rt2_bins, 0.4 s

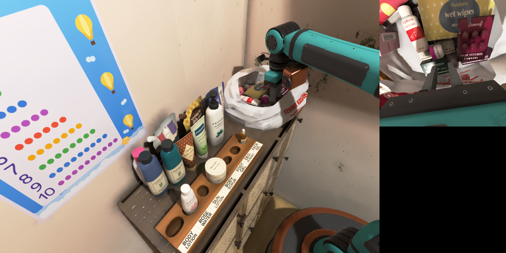R 510 -219 83, -7 0 -100, -9 -100 0, 27. Camera 306 447 601, 52 -48 -71, -76 -64 -13

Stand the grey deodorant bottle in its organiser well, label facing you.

0 94 114 114 128 129 128 169
